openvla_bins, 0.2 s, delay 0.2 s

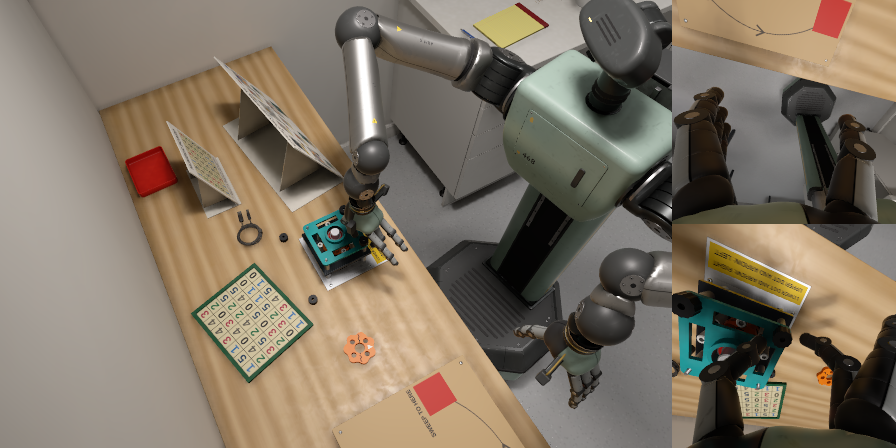R 72 36 1257, 8 53 84, 82 45 -36, 38, tips 0 -30 145, 23 103 129, 0 26 147, -23 103 129. L 402 259 930, 3 51 86, -60 -67 43, 126, tips 0 76 145, 23 -74 147, 0 -74 147, -23 -74 147. Base. Camera 1222, -4 -51 -86

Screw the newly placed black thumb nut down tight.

128 127 128 125 85 55 74 128 128 128 128 128 128 128 128 128 128 128 128 128 128 128 128 128 128 255 128 128 128 128 128 128 128 128 128 128 128 128 128 128 128
